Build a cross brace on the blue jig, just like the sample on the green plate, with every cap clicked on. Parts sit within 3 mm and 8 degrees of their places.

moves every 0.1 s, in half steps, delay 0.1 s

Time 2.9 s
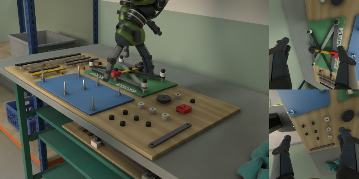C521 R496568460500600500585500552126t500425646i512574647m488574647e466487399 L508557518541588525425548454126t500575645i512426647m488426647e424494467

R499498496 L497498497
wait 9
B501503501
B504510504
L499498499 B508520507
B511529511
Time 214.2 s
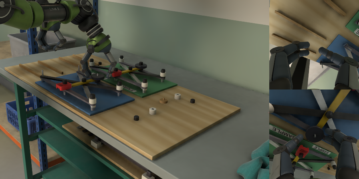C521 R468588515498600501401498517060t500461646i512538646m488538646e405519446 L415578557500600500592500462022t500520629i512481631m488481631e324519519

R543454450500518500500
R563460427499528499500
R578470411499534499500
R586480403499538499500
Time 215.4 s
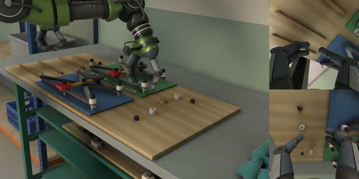C521 R508579471499600502428498569060t500461646i512538646m488538646e417517447 L415578557501600500592500462022t500520629i512481631m488481631e324519519

R536550457499516499500
R518546479499508499500
R504532493
R499516499
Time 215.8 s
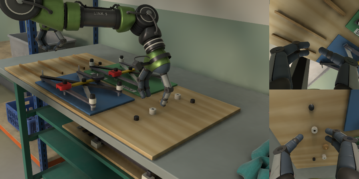C521 R517588462499600501437499578060t500461646i512538646m488538646e425516448 L415578557500600500592500462022t500520629i512481631m488481631e324519519

hold
hold
hold
hold
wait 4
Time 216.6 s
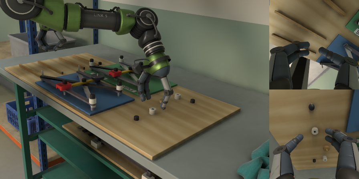C521 R517589462500600500437500578060t500461646i512538646m488538646e425515448 L415578557500600500592500462022t500520629i512481631m488481631e324519519

R497498500
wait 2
R497506500t500509500i500492500m500492500
R497516500t500512500i500488500m500488500
R497526500t500512500i500488500m500488500
R497530500t500502499i500499500m500499500
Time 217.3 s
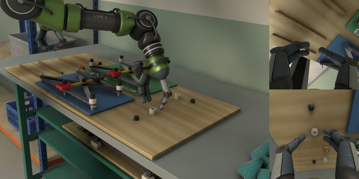C521 R516591462500600500437500578043t500470646i512530647m488530647e426515448 L415578557500600500592500462022t500520629i512481631m488481631e324519519

R497528500t500506498i500496499m500496499
R497522500t500504500i500497500m500497500
R499512499i500495500m500495500
Rt500502501i500496501m500496501
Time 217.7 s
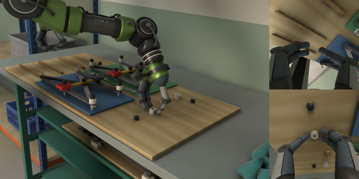C521 R516597462500600500437500578032t500476645i512525646m488525646e427515449 L415578557500600500592500462022t500520629i512481631m488481631e324519519

Rt500505498i500496499m500496499
Rt500501500i500499500m500498500
hold
Rt500502501i500497501m500497501
Rt500504500i500496500m500496500
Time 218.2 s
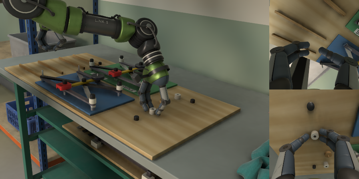C521 R517597462500600500437500578027t500478645i512522646m488522646e427515449 L415578557500600500592500462022t500520629i512481631m488481631e324519519

Rt500505500i500495500m500495500
Rt500505500i500494500m500494500
Rt500505500i500495500m500495500
Rt500505500i500495500m500495500
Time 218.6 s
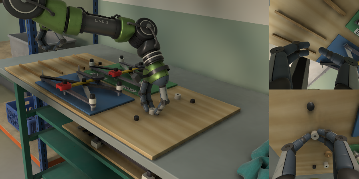C521 R517597462500600500437500578016t500483646i512516647m488516647e427515449 L415578557500600500592500462022t500520629i512481631m488481631e324519519

Rt500502499i500498499m500498499
Rt500507497i500495498m500494498
Rt500511495i500491496m500491496
Rt500513494i500490496m500490496
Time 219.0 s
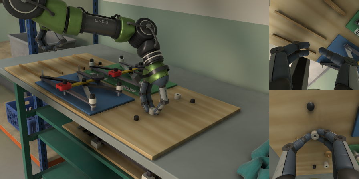C521 R516597462500600500437500578013t500485645i512515647m488515647e427515449 L415578557500600500592500462022t500520629i512481631m488481631e324519519

R497498500t500512495i500490496m500490496
Ri500490496
R497496500
R497484500
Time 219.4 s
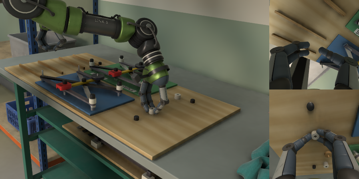C521 R516597462500600500437500578011t500486644i512515646m488514646e427515449 L415578557500600500592500462022t500520629i512481631m488481631e324519519

R494470500
R485448507500496500500
R469434517500490500500
R441428535500480500500
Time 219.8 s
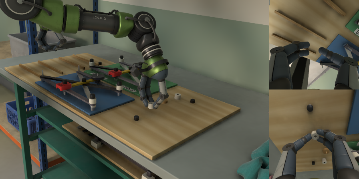C521 R516592462500600500437500577011t500486644i512515646m488514646e425516448 L415578557500600500592500462022t500520629i512481631m488481631e324519519

R413436549500470500500
R392450562500462500500
R381466568500458500500
R376480570500456503500
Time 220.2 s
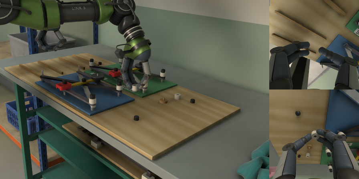C521 R500580472501600500423501563011t500486644i512515646m488514646e411518444 L415578557500600500592500462022t500520629i512481631m488481631e324519519

R375488571500456503500
R377494572501456501500
R375498574501456501500
R375500574501456501500
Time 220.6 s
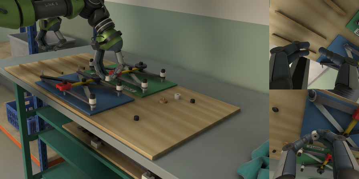C521 R477578485501600499408501540011t500486644i512514646m488514646e397519436 L415578557500600500592500462022t500520629i512481631m488481631e324519519

R375500574501456501500
R374500572501454501500
R374500572501454501500
R374502572501456501500
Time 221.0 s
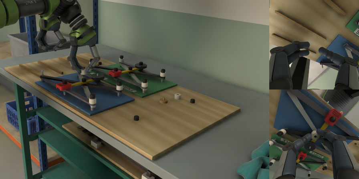C521 R455577498501600499401501513011t500486644i512514646m488514646e394518427 L415578557500600500592500462022t500520629i512481631m488481631e324519519

R377502572503456503500
R378502571501456504500
R381500568500458503500
R392500562500462503500
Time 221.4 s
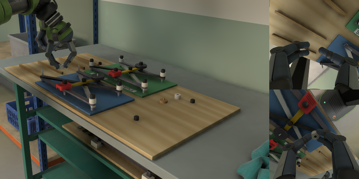C521 R433578511501600500401501485011t500486644i512514646m488514646e398518424 L415578557500600500592500462022t500520629i512481631m488481631e324519519

R409500554501468501500
R431500539501476501500
R451500528501482501500
R472500515
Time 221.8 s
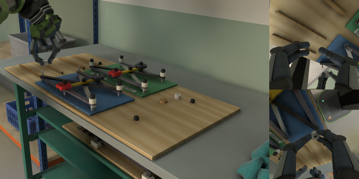C521 R417578520501600500406501467010t500486644i512514646m488513646e402518428 L415578557500600500592500462022t500520629i512481631m488481631e324519519

hold
hold
hold
hold
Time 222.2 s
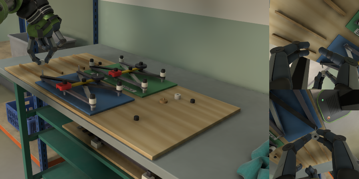C521 R415578522500600500407500464010t500486644i512514646m488513646e402518429 L415578557501600500592500462022t500520629i512481631m488481631e324519519

Rt500510497i500489496
hold
R500500497
hold
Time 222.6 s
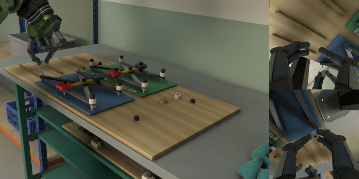C521 R415578522500600500407500464011t500486645i512514646m488513646e402518429 L415578557500600500592500462022t500520629i512481631m488481631e324519519

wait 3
R499498499 L499498499
Re500508500 Le500508500
Re500516500 Le500516500
R499498499e500524500 L499498499e500524500
